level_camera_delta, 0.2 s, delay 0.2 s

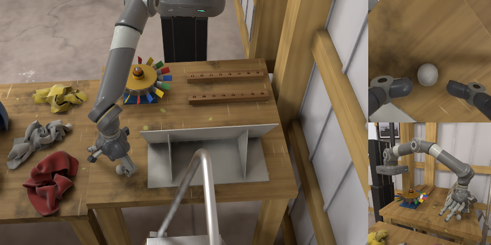R -257 1181 780, 0 100 0, -73 0 69, 44, tips 0 -35 158, 30 122 159, 0 33 160, -30 124 157. Base. Camera 1217, -2 77 63, 100 3 0

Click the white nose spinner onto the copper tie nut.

R500531497500500500499t500500500i500504496m500500500r500500501 B500500500
